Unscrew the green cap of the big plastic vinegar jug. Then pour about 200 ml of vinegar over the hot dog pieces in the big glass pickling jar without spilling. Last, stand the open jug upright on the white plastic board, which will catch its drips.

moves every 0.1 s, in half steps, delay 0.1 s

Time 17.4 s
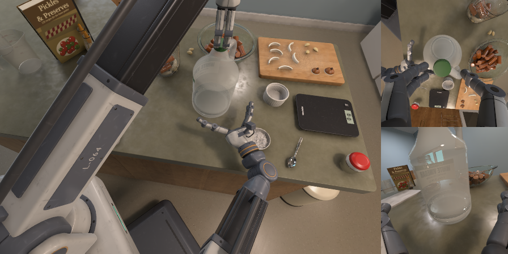C563 R527643342457500590589516543126t500398626i512602629m488602629e540634268 L519586363501600502510498600061t500540646i512462647m488462647e504536344

R497490553500464500500
R491492552500464500500
R484494547500466500500 L499496498
R479496542500468500500
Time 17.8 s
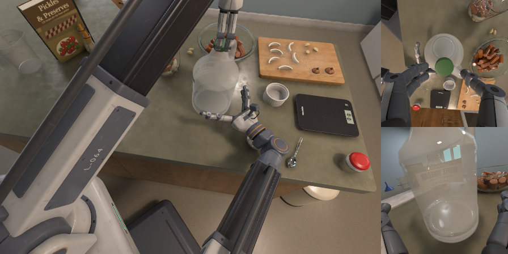C563 R525642353435500576575516564126t500398626i512602629m488602629e551634287 L520587362501600502510498599061t500540646i512462647m488462647e504536343

R483496528500476500500
R489496516500486500500
R494498507
hold
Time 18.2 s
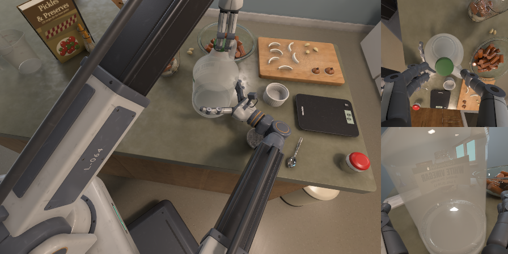C563 R522642358426500567566516573126t500398626i512602629m488602629e554634297 L520587362501600502510498599061t500540646i512462647m488462647e504536343

hold
Rt500502502i500500501m500500501
Rt500511511i500488510m500488510
Rt500521517i500475516m500475516
Rt500522515
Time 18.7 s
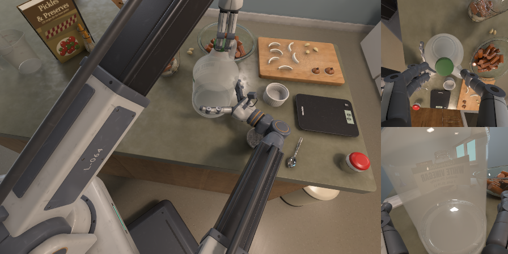C563 R522642358426500567566516573126t500404632i512596634m488596634e554634297 L520587362501600502510498599061t500540646i512462647m488462647e504536343

Rt500519511i500472512m500472512
Rt500529511i500466510m500500501
R497496497t500534511i500466508m500490503
Rt500544512i500466507m500486504
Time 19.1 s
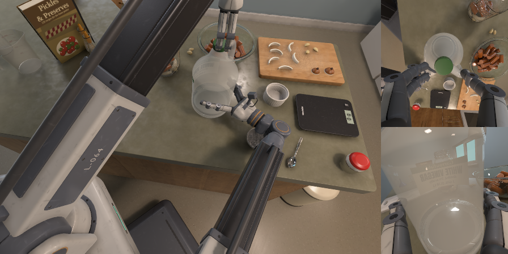C563 R522642358426500567567516573126t500421644i512575646m488581643e554634296 L520587362501600502510498599061t500540646i512462647m488462647e504536343

Rt500544511m500483505
Rt500544509i500465507m500485505
Rt500545508
Rt500545508
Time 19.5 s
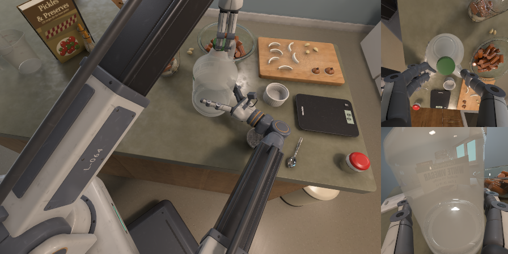C563 R522642357426500567566516573126t500429648i512576645m488580643e554634297 L520587362501600502510498599061t500540646i512462647m488462647e504536343

Rt500545507
Rt500542506 L499498498t500496500i500503500m500503500
L498502499t500491499i500507499m500507499
L498508499498500499500t500497500i500503500m500503500
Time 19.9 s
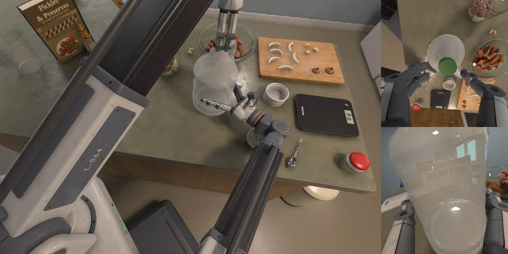C563 R522642358426500567566516573126t500433650i512579644m488582642e554634297 L520587362501600502510498599055t500536646i512464647m488464647e504537343

L496518499t500489498i500509499m500509499
L496524499499500502500t500502500i500499500m500499500
L496520499499500502500
L499516498t500505501
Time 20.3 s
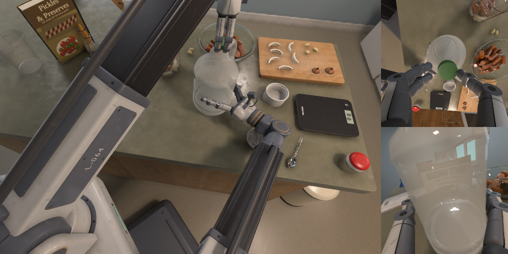C563 R522642358426500567566516573126t500434650i512579644m488583641e554634297 L520591362500600501510499599049t500534645i512468646m488468646e504540344

L499506498
hold
Lt500499500
Lt500499500
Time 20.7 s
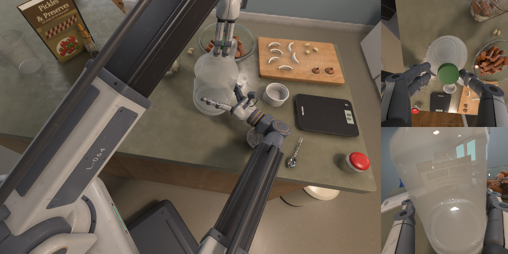C563 R522642358426500567567516573126t500434650i512579644m488583641e554634297 L520593362500600500510500599054t500537646i512465646m488465646e504542344

Lt500496500i500504500m500504500
Lt500495500i500505500m500505500
Lt500499500
Lt500501500i500505500m500505500
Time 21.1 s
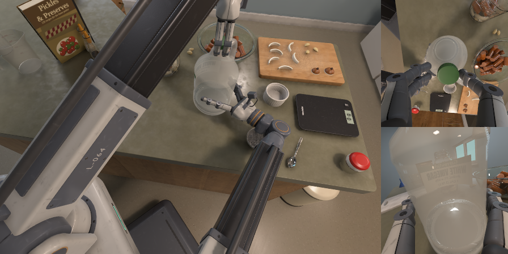C563 R522642358426500567567516573126t500434650i512579644m488583641e554634297 L520593362500600500510500599048t500535646i512469646m488469646e504541344

Li500505500m500505500
Li500505500m500505500
Li500505500m500505500
Li500505500m500505500
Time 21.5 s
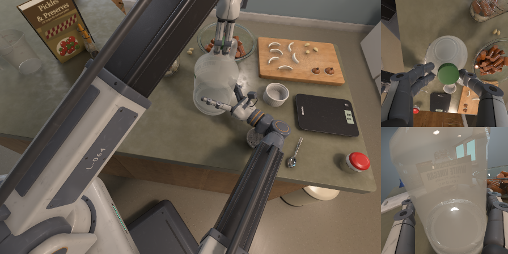C563 R522642358426500568567516573126t500434650i512580644m488583641e554634297 L520593362500600500510500599045t500536646i512474646m488474646e504541344

Li500505500m500505500
Li500505500m500505500
Li500505500m500505500
Li500505500m500505500
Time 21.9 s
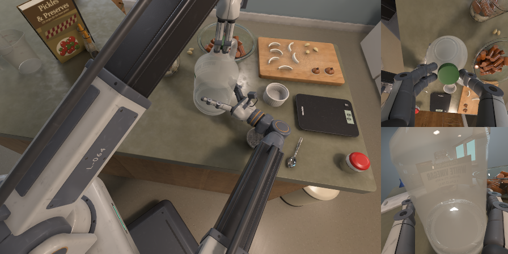C563 R522642358426500568567516573126t500434650i512580644m488583641e554634297 L520593362500600500510500599039t500536646i512481646m488481646e504541344

Li500505500m500505500
Li500505500m500499500
Li500505500m500499500
Lt500482496i500511495m500513495
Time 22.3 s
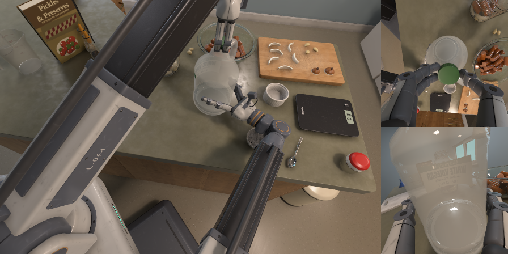C563 R522642358426500568567516573126t500434650i512580644m488583641e554634297 L520593362500600500510500599037t500537646i512484647m488482647e504541344

Lt500467489i500522490m500524490
Lt500470490i500521490
Lt500467488i500524488m500525489
hold
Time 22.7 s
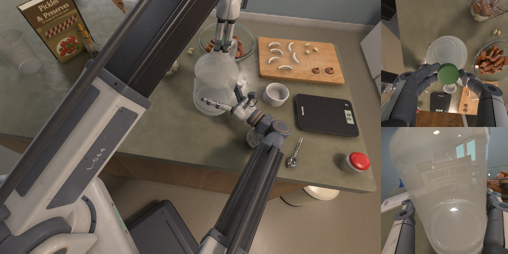C563 R522642358426500568567516573126t500434650i512580644m488583641e554634296 L520593362500600500510500599032t500533645i512485646m488483646e504542344

hold
L499496498500482500500
L501496498500462500500
L502496499500444500500t500463485i500527486m500528487
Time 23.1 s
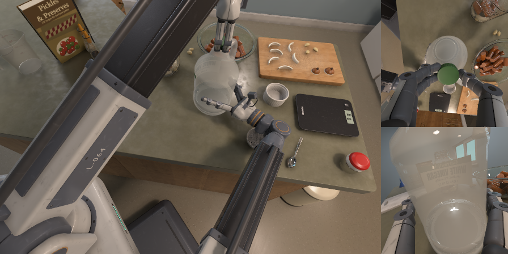C563 R522642358426500567566516573126t500434650i512580644m488583641e554634297 L520593362500600500497500600032t500533645i512485646m488483646e504541344

L504496499500426500500t500459482i500530484m500532484
L504496499500408500500t500456478i500533481m500535481
L506496502502398501500
L505496504502394501500
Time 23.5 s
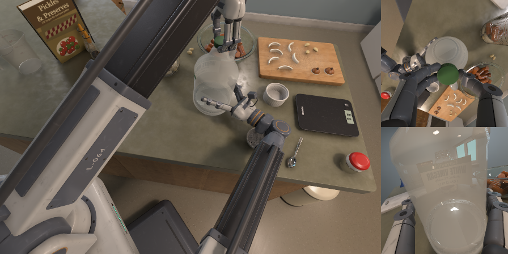C563 R522642358426500567566516573126t500434650i512580644m488583641e554634297 L521593362500600500439500579031t500532645i512485646m488483646e505541345

L505494504502394501500
L503496505500394500500
L503496505500396500500
L500496506502396501500
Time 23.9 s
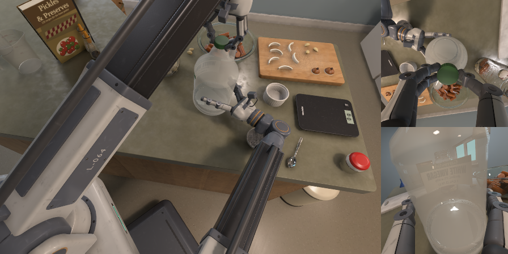C563 R522642358426500567566517573126t500434650i512580644m488583641e554634297 L522593363500600500403500522031t500532645i512485646m488483646e506541346

L498496506501394502500
L496496505500394500500
L496496507500396500500
L494496507500396500500
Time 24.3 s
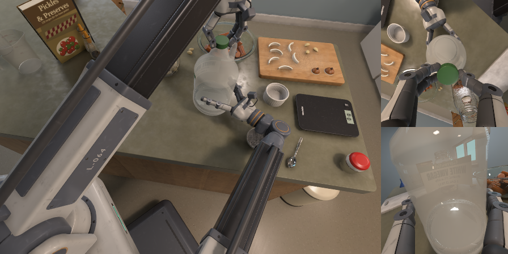C563 R522642358426500567566517573126t500434650i512580644m488583641e554634297 L522593364501600500415500447031t500532645i512485646m488483646e506541347

L494496505499394502500
L493496504499394502500
L491496502500396500500
L489496501500396500500
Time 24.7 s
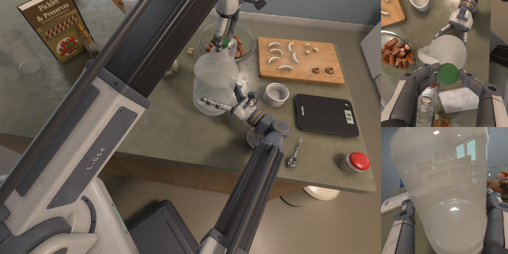C563 R522642357426500567566517573126t500434650i512580644m488583641e554634297 L521593366500600500477500403031t500532645i512485646m488483646e505541348

L490496499499394502500
L490496497499394502500
L490496497500396500500
L491496495500396500500
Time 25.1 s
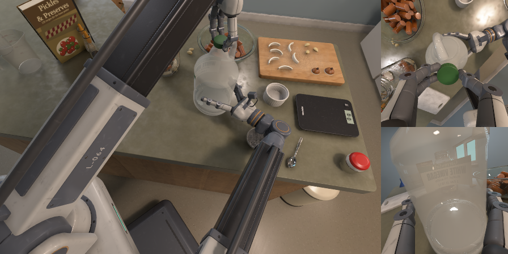C563 R522642357426500567566516573126t500434650i512580644m488583641e554634297 L519592365500600500552500414031t500532645i512485646m488483646e504541348

L493496494500396500500
L493496494500394500500
L494496492500394500500
L496496493500396500500
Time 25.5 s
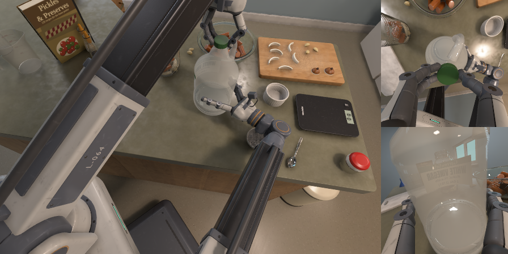C563 R522642358426500567566516573126t500434650i512580644m488583641e554634297 L518592365500600500597500476031t500532645i512485646m488483646e503541347

L498496491500400500500
L498496491500416500500
L498496493500438500500
L497494495500466500500
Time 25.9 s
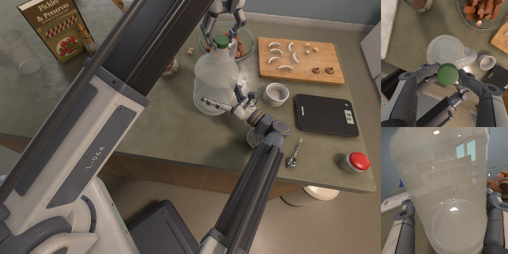C563 R523642358426500567567516573126t500434650i512580644m488583641e554634297 L518592363500600500591500541031t500532645i512485646m488483646e503541346

L499490498
L499486498
L499484498t500459481i500532482m500533482
L497482497t500464486i500528485m500529486
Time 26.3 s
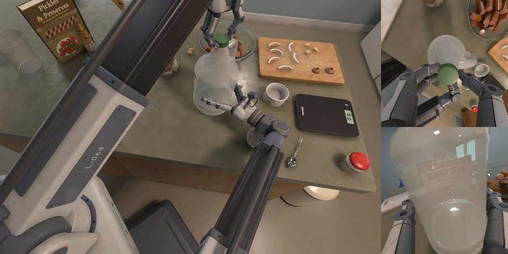C563 R523642358426500568567516573126t500434650i512580644m488583641e554634297 L518590363500600500587500550031t500532645i512485646m488483646e503539346

L497484497t500469489i500525488m500526488
L499490498
hold
hold
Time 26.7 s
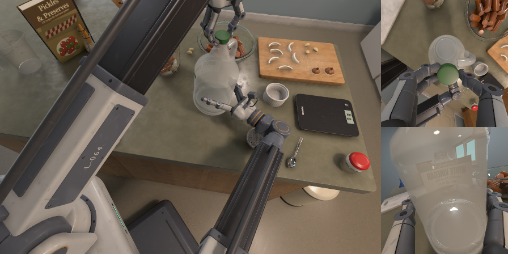C563 R522642358426500568567516573126t500434650i512580644m488583641e554634297 L518588363500600500587500550031t500533645i512485646m488483646e503537346

L489488503504504499500
L474478511509508498500
L449472523515518500500
L427474528518528501500
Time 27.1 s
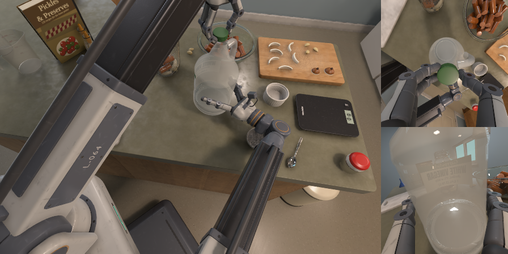C563 R522642358426500568567516573126t500434650i512580644m488583641e554634297 L515586365501600504589497546031t500533645i512485646m488483646e498535345

L412498522515540505500
L405530511509548511500
L409566498502552513500t500466487i500526486m500527487
L416588488499554512500t500462484i500529484m500530485
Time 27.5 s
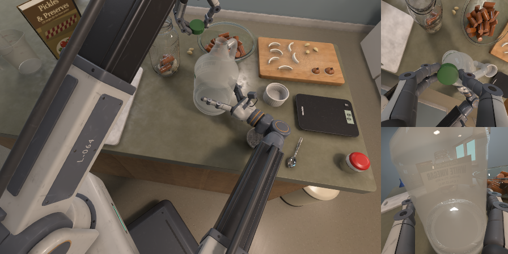C563 R522642358426500568567516573126t500434650i512580644m488583641e554634297 L493591370498599513599500511031t500533645i512485646m488483646e482541343

L427600478495556509500t500459481i500532481m500533482
L435606472492556506500t500457479i500534480m500535481
L445612467491556503500
L456614466493554502500
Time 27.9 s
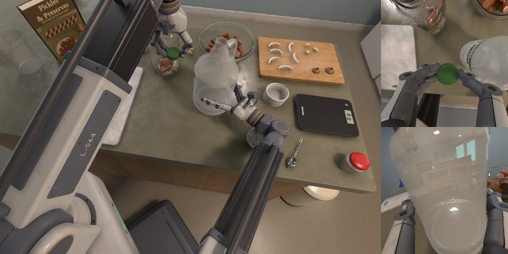C563 R522642358426500568567516573126t500434650i512580644m488583641e554634297 L480612366498600509597504474031t500532645i512485646m488483646e469562338

L467618465494554500500
L473618463494554500500
L482616463491556502500
L487612465493554502500
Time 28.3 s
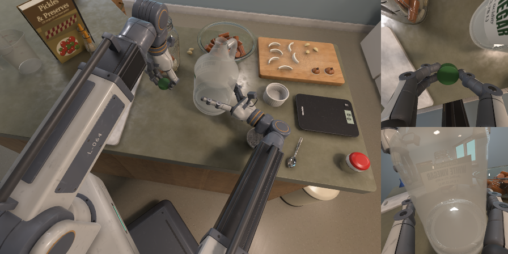C563 R522642358426500568567516573126t500434650i512580644m488583641e554634297 L474638358500600504578503438031t500532645i512485646m488483646e463583332

L490596472494544500500
L492576479496532499500
L495554488498518499500
L498536493500508500500t500459481i500532481m500533482
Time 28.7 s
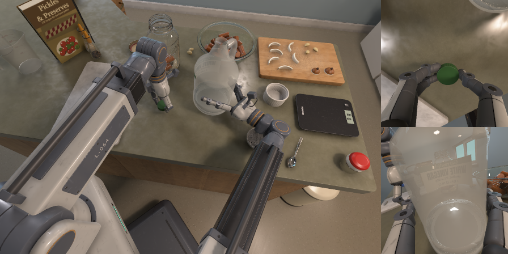C563 R522642358426500567567516573126t500434650i512580644m488583641e554634297 L472659353500600500556500417031t500532645i512485646m488483646e461597330

L501520496t500463485i500529484m500530485
L501508498t500469489i500525487m500526488
L499502498500500500500
Lt500465486i500528485m500529486
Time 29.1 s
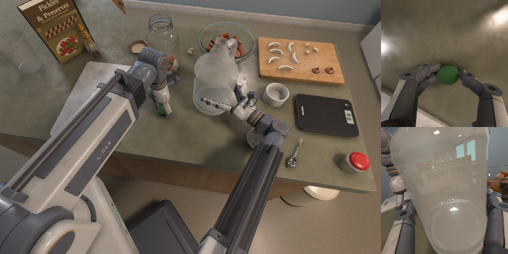C563 R522642358426500568567516573126t500434650i512580644m488583641e554634297 L472662353500600500555500416031t500533645i512485646m488483646e461599330

Lt500460483i500531483m500532484
Lt500456479i500533480m500534481
hold
Lt500457479
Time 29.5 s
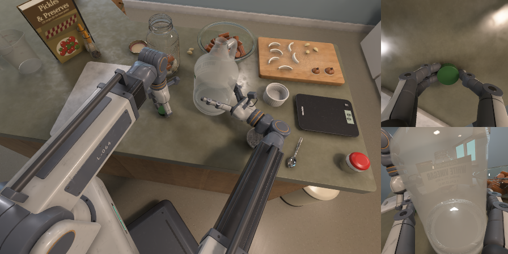C563 R522642358426500567567516573126t500434650i512580644m488583641e554634297 L472662353500600500555500416031t500533645i512486646m488484646e461599330

Lt500463484i500529484m500528486
Lt500475492i500516494m500516494
Lt500500502i500479505m500480505
Lt500540499i500438499m500438498
Lt500563485i500418485m500420485
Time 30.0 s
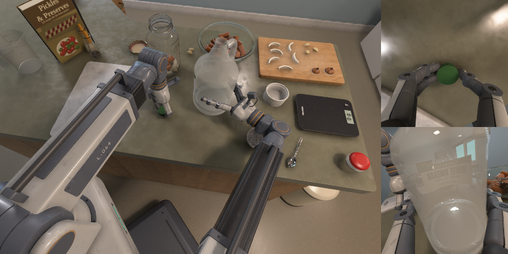C563 R522642357426500567567516573126t500434650i512580644m488583641e554634297 L472661352500600501555500416053t500541647i512472650m488470650e461599329

L498508501t500556483i500428481m500436486
Lt500534482i500462481m500470486
Li500485489m500484488
Lt500508494
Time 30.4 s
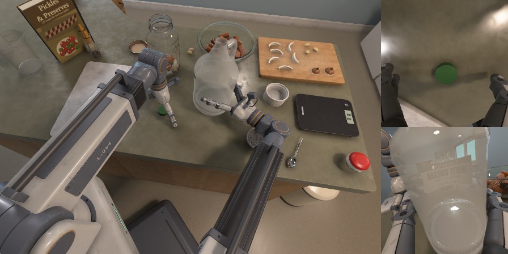C563 R522642358426500567567516573126t500434650i512580644m488583641e554634297 L472663353500600500555500416126t500597631i512401631m488405634e461600330

Lt500505495m500493494
Lt500502497
Rt500529505i500471508m500486506
Rt500509503i500490504m500495502 L501490498
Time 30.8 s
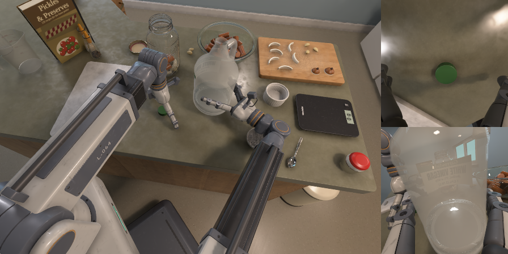C563 R522642358426500567567516573126t500434650i512580643m488584641e554634297 L472663353500600500555500416126t500601626i512398629m488399629e461600330

Rt500499500i500501500m500501500 L501480498501504498500
Rt500498499i500501499m500502499 L504466499504512495500
Rt500499499i500502498m500502498 L508456500505522489500
Rt500498499i500502498m500503497 L515454500508536481500
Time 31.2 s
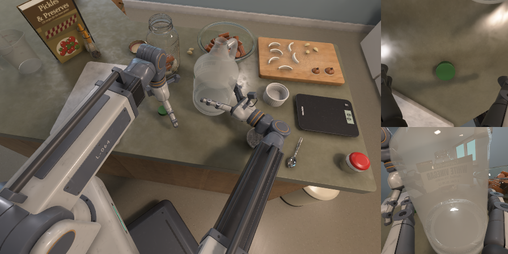C563 R522642358426500567566516573126t500430649i512583641m488587639e554634297 L473657353504600502547500412126t500602626i512398629m488399629e460595329

Rt500480487i500510492m500512491 L521458498508546473500
Rt500466474i500520486m500516489 L528470498506550466500
Rt500472478i500517489m500512492 L529482500506548460500
Rt500486487i500510493 L532490505504544453500
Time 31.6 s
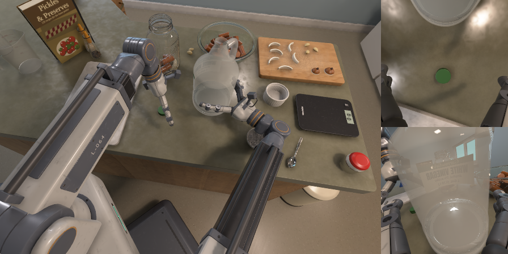C563 R522642358426500567567516573126t500399627i512602629m488601629e554634297 L480650353533594500509497400126t500602626i512398629m488399629e453592329

Rt500497497i500502498 L533496508503538449500
L534500512506532445500
L533500514509528442500
L535498517512524439500
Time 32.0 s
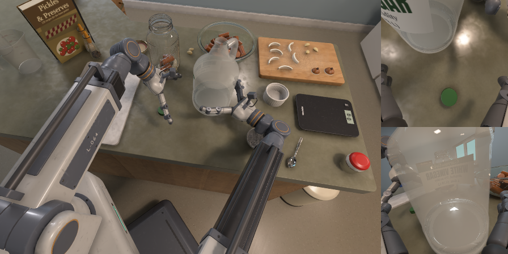C563 R522642358426500567567516573126t500398626i512601630m488602629e554634297 L488650356563577493487502401126t500602626i512398629m488399629e443600335

L534494520512518437500
R498498499 L535490523512510437500
R498498501 L536488525508506438500
R497496503 L543484525500506437500
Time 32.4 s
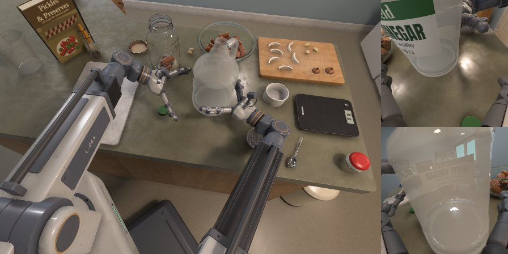C563 R522642358426500567567516573126t500398626i512600630m488602629e554634297 L496648361590542491482517403126t500602626i512398629m488399629e437616342

R496496505 L548482527493506439500
R494498507500502500500 L554482520490506451500
R493498508 L555484512488508463500
R493496508502502501500 L552488501490506476500
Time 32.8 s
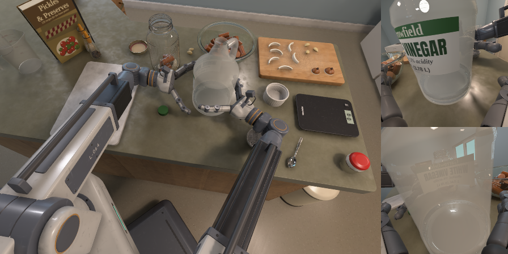C563 R521642360427500568567516572126t500398626i512600630m488602629e553634298 L508644366599506484483517403126t500602626i512398629m488399629e443631352

R493496508 L545494495493502488500
R494498507500502500500 L540496491
R494498505 L536496492501500498500
R495496503500502500500 L526496491
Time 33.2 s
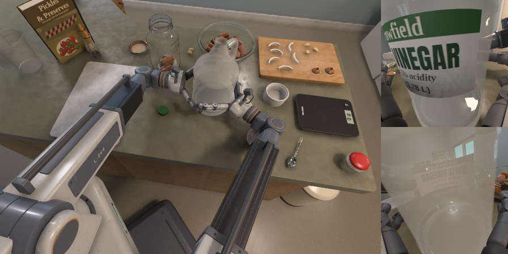C563 R520642362427500569568516572126t500398626i512600630m488602629e551635300 L517643365599500483483515403126t500602626i512398629m488399629e450634352

R498496501 L516498494
R498496499
hold
L499496498
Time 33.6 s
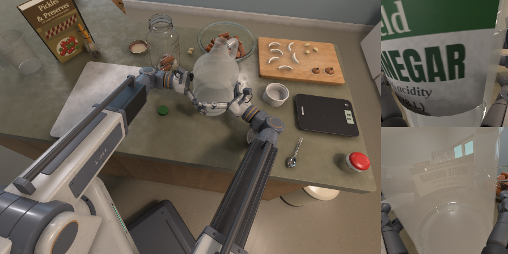C563 R519642362428500569568516571126t500398626i512600630m488602629e551634300 L519643364599500483483516403126t500602626i512398629m488399629e452634352

hold
Lt500492508i500506505m500506505
Lt500486513i500517513m500518513
Lt500475518i500529517m500529516
Lt500494505i500526514m500527514
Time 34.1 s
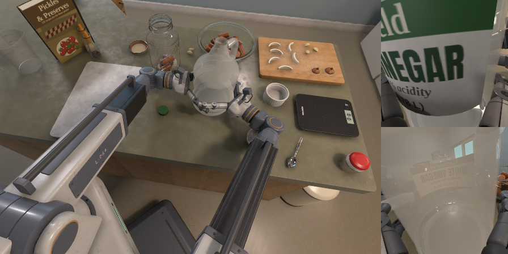C563 R520642362428500569568516571126t500398626i512600630m488602629e551634300 L519643364599500483483515403126t500590636i512410638m488414640e452634352

Lt500499501i500533513m500533511
Lt500488507i500534511m500534509
Rm500501499 Lt500482510i500534510m500534508
Li500534508m500534506
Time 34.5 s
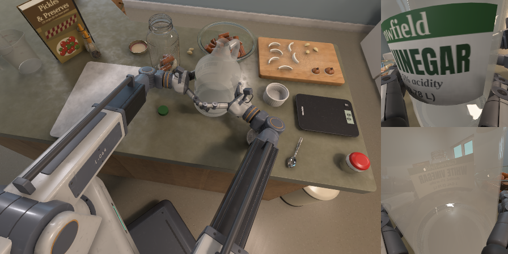C563 R520642362428500570569516571126t500398626i512600630m488602629e551634299 L518643365599500484484515403126t500591636i512425645m488429647e452634352

Li500534507m500534505
Rm500502499 Li500534507m500534505
Li500535506m500535504
hold
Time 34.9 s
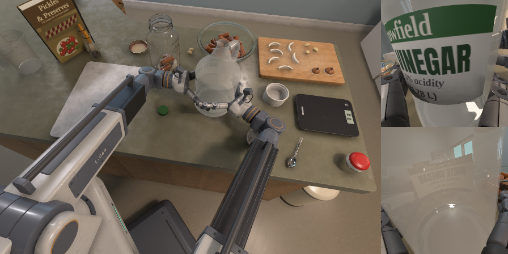C563 R520642362428500570569516571126t500398626i512600630m488605627e551634299 L518643365599500484484515402126t500591636i512429647m488433648e452634352

hold
Rt500508509i500495505
Rt500514513i500483512
Rt500526518i500472516m500490508
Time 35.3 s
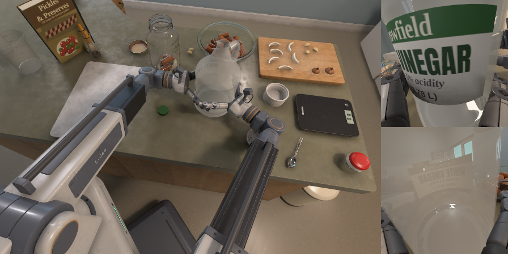C563 R520642362428500570569516571126t500403631i512596634m488605627e551634299 L518643365599500484484516403126t500590636i512431647m488435648e452634352

Rt500518511i500474513m500487511
R494498505t500526513i500467512
Rt500542515i500467510m500492506
R492498506500498500500i500466509
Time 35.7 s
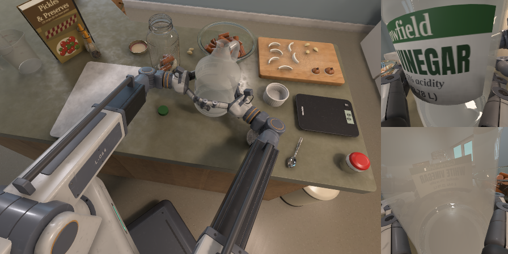C563 R520642361428500570569516571126t500421643i512579642m488596634e551634298 L518643365599500484485516402126t500589637i512432648m488436649e452634352

Ri500466508m500492505
Rm499492506
Rm499493505
Rm499493505
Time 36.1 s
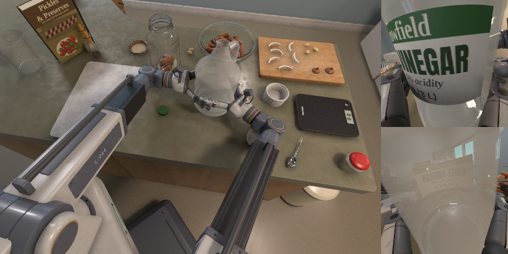C563 R520642361428500569568516571126t500423644i512578642m488595634e551634299 L518643365599500484484516403126t500588638i512433648m488437649e452634352

hold
hold
R493498510 L506500487
R491498510 L508500488
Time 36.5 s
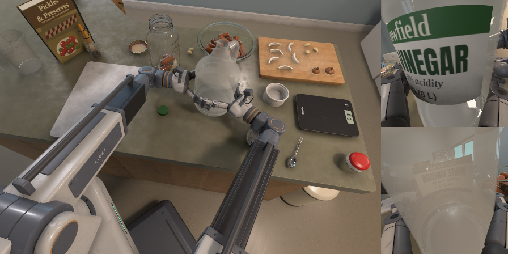C563 R520642361428500569568516571126t500424644i512578642m488595635e551634299 L518643365599500484484516403126t500588638i512433648m488437649e452634352

R490498512 L510500486
R488498513
R486496512 L510496486
R484490512 L508492486498502501500
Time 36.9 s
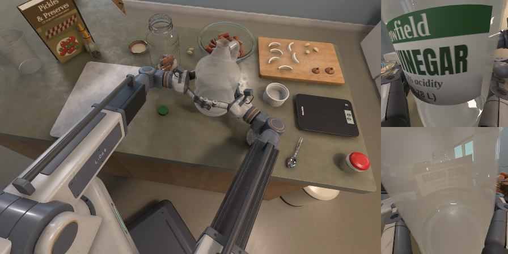C563 R520642361428500569568516571126t500424644i512578642m488595635e551634299 L518643365599500484484516403126t500587638i512433648m488437649e452634352

R480480511495500503500 L505482483495502503500
R475468507493498504500 L499470481493502504500
R466454502488498505500 L490456476488500507500
R458446502483496508500 L481446473483498509500
